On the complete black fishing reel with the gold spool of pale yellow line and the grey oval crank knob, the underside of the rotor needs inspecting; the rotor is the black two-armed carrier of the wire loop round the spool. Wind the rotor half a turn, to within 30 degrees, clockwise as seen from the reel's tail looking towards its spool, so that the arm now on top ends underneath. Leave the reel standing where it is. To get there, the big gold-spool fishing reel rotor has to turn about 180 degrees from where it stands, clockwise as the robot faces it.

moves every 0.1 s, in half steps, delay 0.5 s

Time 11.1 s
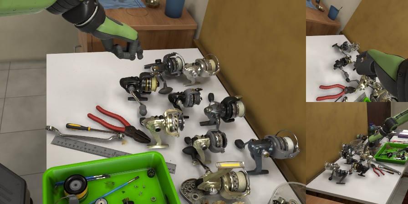C542 R493599389514599493584492553000t533578594i529610621m506540564r490538559e434526318

hold
hold
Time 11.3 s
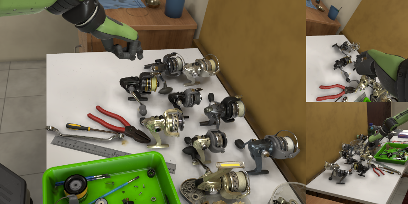C542 R493599389514599493584492553000t533578594i529610621m506540564r490538559e434526318

done
